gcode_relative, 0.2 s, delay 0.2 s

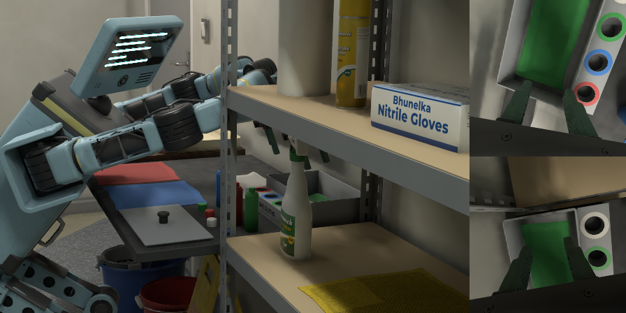R 746 -204 163, 32 -14 -94, -88 -39 -25, 43. L 680 -25 162, 33 -9 -94, -88 -39 -27, 43. Base. Camera 533 -1975 576, 1 98 -22, 100 0 1

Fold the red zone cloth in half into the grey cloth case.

T1 G91 G1 X-14.5 Y2.0 Z2.0 A1.4 B1.2 C-2.1 S43.4
T2 G91 G1 X-8.6 Y4.9 Z1.6 A1.3 B0.7 C-2.3 S43.4
